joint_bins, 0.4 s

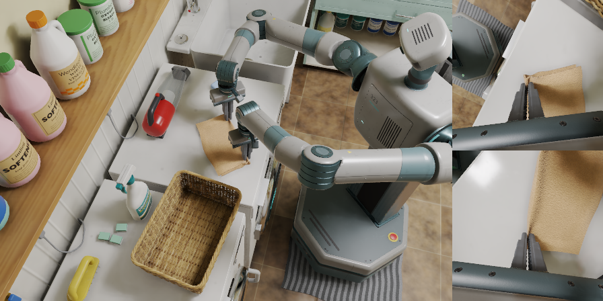R joints 46 73 -42 122 81 -99 -40, 465 -440 873, 2 0 -100, 99 -12 2, 4. L joints 102 -17 -109 79 -75 70 -5, 497 -241 872, 2 0 -100, 99 -12 2, 5. Torso joints 649. Camera 929 456 2183, -24 -48 -84, -87 49 -3

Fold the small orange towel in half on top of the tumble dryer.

119 141 131 146 117 148 136 8 141 126 121 153 114 114 156 8 127
